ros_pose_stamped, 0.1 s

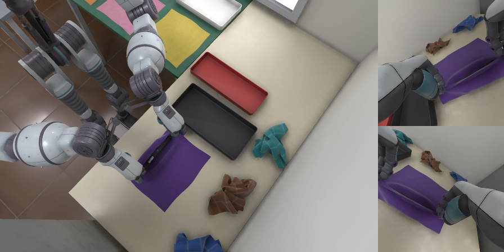R 516 -153 59, -1 0 -100, 100 0 -1, 0, tips 21 57 150, 31 67 154, 6 66 152. L 518 57 59, 0 -1 -100, -100 -1 0, 0, tips 21 -53 151, 29 -69 154, 6 -67 152. Base. Camera 784 -165 1047, -22 27 -94, 78 63 0
right_pose: {position: {x: 0.5164, y: -0.1531, z: 0.0592}, orientation: {x: -0.707, y: -0.707, z: 0.002, w: 0.004}}
right_gripper: {position: 0.0000}
right_thumb: {thumb_x: 0.0209, thumb_y: 0.0568, thumb_z: 0.1500}
right_index: {index_x: 0.0305, index_y: 0.0668, index_z: 0.1537}
right_middle: {middle_x: 0.0059, middle_y: 0.0658, middle_z: 0.1523}
left_pose: {position: {x: 0.5185, y: 0.0574, z: 0.0593}, orientation: {x: 0.709, y: -0.705, z: 0.003, w: 0.002}}
left_gripper: {position: 0.0000}
left_thumb: {thumb_x: 0.0213, thumb_y: -0.0531, thumb_z: 0.1508}
left_index: {index_x: 0.0291, index_y: -0.0690, index_z: 0.1539}
left_middle: {middle_x: 0.0059, middle_y: -0.0665, middle_z: 0.1522}
base: {forward: 0.0000, left: 0.0000, turn_left: 0.000}

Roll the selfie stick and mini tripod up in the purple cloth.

right_pose: {position: {x: 0.5236, y: -0.1525, z: 0.0562}, orientation: {x: -0.707, y: -0.707, z: 0.002, w: 0.004}}
right_gripper: {position: 0.0001}
right_thumb: {thumb_x: 0.0246, thumb_y: 0.0720, thumb_z: 0.1430}
right_index: {index_x: 0.0296, index_y: 0.0529, index_z: 0.1480}
right_middle: {middle_x: 0.0067, middle_y: 0.0624, middle_z: 0.1511}
left_pose: {position: {x: 0.5248, y: 0.0576, z: 0.0563}, orientation: {x: 0.709, y: -0.705, z: 0.004, w: 0.002}}
left_thumb: {thumb_x: 0.0244, thumb_y: -0.0711, thumb_z: 0.1429}
left_index: {index_x: 0.0288, index_y: -0.0538, index_z: 0.1478}
left_middle: {middle_x: 0.0062, middle_y: -0.0626, middle_z: 0.1503}
base: {forward: 0.0000, left: 0.0001, turn_left: 0.000}
